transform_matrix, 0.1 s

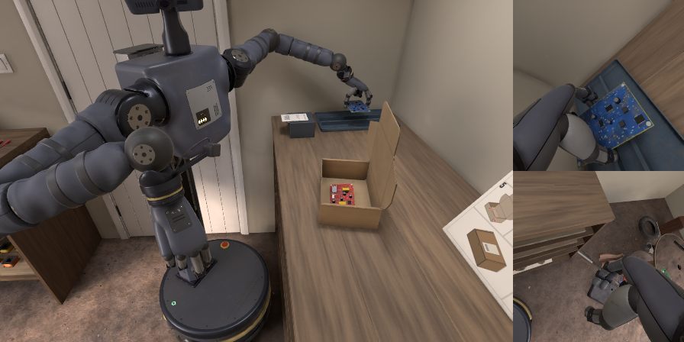R 358 -359 1014, -28 13 -95, 86 -40 -31, 37, tips 15 21 125, 24 72 125, 6 73 125, -10 40 66, -21 39 60. L 396 709 950, -4 6 -100, -86 -51 0, 82, tips 15 0 125, 24 -97 126, 6 -97 125, -10 -41 60, -21 -40 55. Base. Camera 671 -597 1439, -46 70 -55, 86 51 -5
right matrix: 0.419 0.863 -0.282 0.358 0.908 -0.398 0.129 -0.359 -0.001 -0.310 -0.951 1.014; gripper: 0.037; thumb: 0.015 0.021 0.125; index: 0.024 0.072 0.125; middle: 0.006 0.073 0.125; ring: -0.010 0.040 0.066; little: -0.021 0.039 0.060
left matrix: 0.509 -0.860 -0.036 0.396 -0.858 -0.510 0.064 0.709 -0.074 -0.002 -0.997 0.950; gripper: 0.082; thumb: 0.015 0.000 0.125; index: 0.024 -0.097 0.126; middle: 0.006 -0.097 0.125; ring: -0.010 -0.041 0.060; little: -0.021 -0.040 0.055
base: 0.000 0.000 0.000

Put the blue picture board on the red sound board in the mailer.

right matrix: 0.419 0.863 -0.282 0.358 0.908 -0.398 0.129 -0.359 0.000 -0.310 -0.951 1.014; thumb: 0.015 0.020 0.124; index: 0.024 0.073 0.125
left matrix: 0.502 -0.864 -0.035 0.400 -0.862 -0.503 0.065 0.670 -0.074 -0.002 -0.997 0.960; gripper: 0.067; thumb: 0.015 -0.004 0.125; index: 0.024 -0.096 0.126; middle: 0.006 -0.095 0.125
